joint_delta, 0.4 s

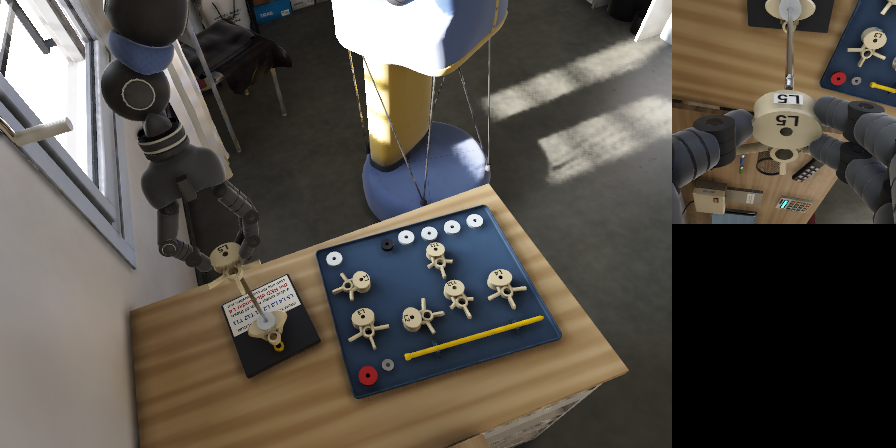R joints 35 132 -50 86 -62 34 3, 314 -1039 365, 32 -13 -94, 36 93 -1, 40, tips 0 -33 176, 15 30 178, -15 30 178. Torso joints 504. Base. Camera 742 -1153 935, -46 37 -81, 74 67 -11

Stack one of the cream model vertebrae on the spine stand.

R522499479519508484505485t500515496i500488497m500488497 B500500500
